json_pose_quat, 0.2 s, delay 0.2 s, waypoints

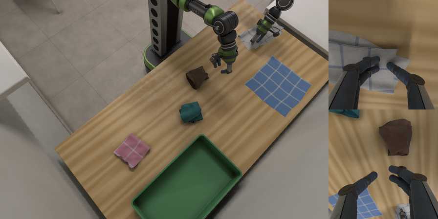R 488 -277 908, 0 0 -100, -96 28 0, 25, tips 0 -21 145, 12 20 147, -12 20 146. L 503 75 798, 0 0 -100, -8 -100 0, 14, tips 0 16 146, 12 -15 147, -12 -15 147. Base. Camera 640 -835 1750, -22 24 -94, 72 69 1
{"right": {"position": [0.488, -0.277, 0.908], "rotation": [0.001, -0.599, 0.801, 0.001], "gripper": 0.025, "thumb": [0.000, -0.021, 0.145], "index": [0.012, 0.020, 0.147], "middle": [-0.012, 0.020, 0.146]}, "left": {"position": [0.503, 0.075, 0.798], "rotation": [0.002, -0.999, 0.041, 0.001], "gripper": 0.014, "thumb": [0.000, 0.016, 0.146], "index": [0.012, -0.015, 0.147], "middle": [-0.012, -0.015, 0.147]}, "base": [0.000, 0.000, 0.000]}

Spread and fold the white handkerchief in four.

{"right": {"position": [0.488, -0.276, 0.908], "thumb": [0.000, -0.022, 0.146], "index": [0.012, 0.021, 0.147], "middle": [-0.012, 0.021, 0.146]}, "left": {"position": [0.501, 0.039, 0.797], "rotation": [-0.002, -0.999, 0.037, -0.001], "gripper": 0.016, "thumb": [0.000, 0.018, 0.146], "index": [0.012, -0.015, 0.146]}}
